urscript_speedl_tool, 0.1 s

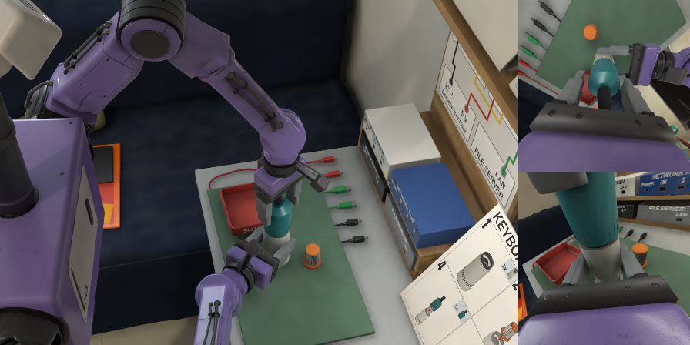R 48 1239 913, 55 19 81, 83 0 -56, 55. L 48 1132 911, 0 100 0, -72 0 -70, 67. Camera 1314, 1 75 66, 100 -1 0

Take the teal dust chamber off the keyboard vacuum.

speedl(in_tool([0.000, 0.000, 0.000, 0.00, 0.00, 0.00]), a=5) # right
rq_move(133) # right
speedl(in_tool([0.002, -0.005, 0.000, 0.00, -0.01, 0.72]), a=5) # left
rq_move(73) # left
